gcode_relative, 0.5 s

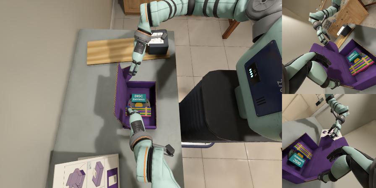R 479 -117 1015, 25 14 -96, 23 95 20, 48, tips 13 9 105, 18 69 106, 3 70 106. L 475 108 1015, 25 -13 -96, -25 95 -20, 48, tips 13 -9 105, 18 -69 106, 3 -69 105. Base. Camera 445 182 1533, 1 -33 -94, -100 -3 0

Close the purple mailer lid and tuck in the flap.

T1 G91 G1 X-3.6 Y-5.1 Z53.3 A-2.1 B0.1 C-5.7 S33.9
T1 M100 (thumb) 0.1 4.7 -0.2
T1 M100 (index) 0.0 -5.4 0.0
T1 M100 (middle) 0.0 -5.6 -0.2
T2 G91 G1 X-56.7 Y15.0 Z-6.6 A10.6 B6.8 C-11.9 S36.9
T2 M100 (thumb) 1.0 -10.8 -0.9
T2 M100 (index) 0.0 7.9 -1.0
T2 M100 (middle) 0.0 5.4 -1.0
